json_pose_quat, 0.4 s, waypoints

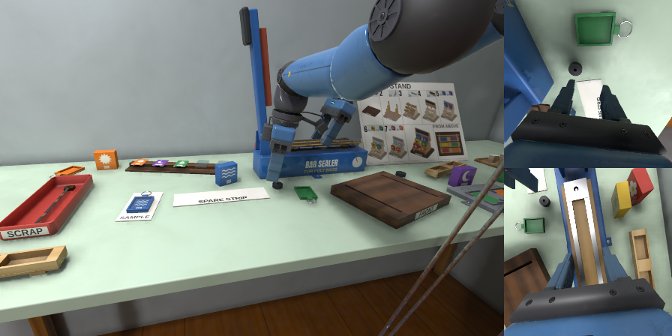R 570 44 102, 0 42 -91, 100 0 0, 53. L 444 241 59, 5 15 -99, -94 34 0, 48. Base. Camera -110 443 299, 90 -24 -37, -25 -97 3
{"right": {"position": [0.570, 0.044, 0.102], "rotation": [0.154, -0.690, -0.691, -0.152], "gripper": 0.053}, "left": {"position": [0.444, 0.241, 0.059], "rotation": [0.065, -0.571, 0.817, 0.045], "gripper": 0.048}, "base": [0.000, 0.000, 0.000]}

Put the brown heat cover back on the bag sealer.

{"right": {"position": [0.570, 0.045, 0.090], "gripper": 0.044}, "left": {"position": [0.443, 0.241, 0.059]}}
